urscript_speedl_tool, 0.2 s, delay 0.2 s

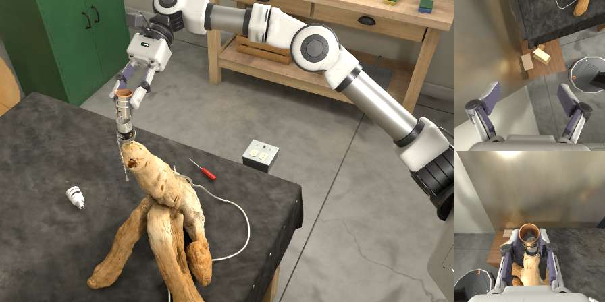R -207 567 725, -37 41 -83, -91 -1 41, 32. L 116 586 47, -43 90 6, 66 27 70, 96. Camera 1282, -1 70 71, 100 1 0

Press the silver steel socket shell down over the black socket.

speedl(in_tool([-0.024, 0.006, 0.011, -0.01, 0.00, 0.01]), a=5) # right
rq_move(255) # right
speedl(in_tool([0.000, 0.000, 0.000, 0.00, 0.00, 0.00]), a=5) # left
rq_move(0) # left
